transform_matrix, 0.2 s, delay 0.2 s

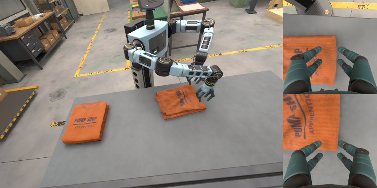R 561 -59 891, -7 -10 -99, 62 77 -12, 40, tips 18 -28 131, 19 28 131, -19 28 131, -19 -28 131. L 417 58 892, -7 -10 -99, 62 78 -12, 41, tips 19 28 131, 19 -28 131, -19 -28 131, -19 29 131. Base. Camera 757 -748 1635, -55 43 -71, 71 69 -13
right matrix: -0.780 0.622 -0.074 0.561 0.626 0.774 -0.095 -0.059 -0.002 -0.121 -0.993 0.891; gripper: 0.040; thumb: 0.018 -0.028 0.131; index: 0.019 0.028 0.131; middle: -0.019 0.028 0.131; ring: -0.019 -0.028 0.131
left matrix: -0.783 0.618 -0.074 0.417 0.623 0.777 -0.096 0.058 -0.002 -0.121 -0.993 0.892; gripper: 0.041; thumb: 0.019 0.028 0.131; index: 0.019 -0.028 0.131; middle: -0.019 -0.028 0.131; ring: -0.019 0.029 0.131
base: 0.000 0.000 0.000

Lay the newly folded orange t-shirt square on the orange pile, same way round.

right matrix: -0.780 0.622 -0.075 0.562 0.626 0.774 -0.095 -0.059 -0.001 -0.121 -0.993 0.876; thumb: 0.019 -0.028 0.131
left matrix: -0.783 0.618 -0.075 0.417 0.623 0.777 -0.096 0.058 -0.001 -0.122 -0.993 0.877; gripper: 0.040; thumb: 0.019 0.029 0.131; index: 0.019 -0.029 0.131
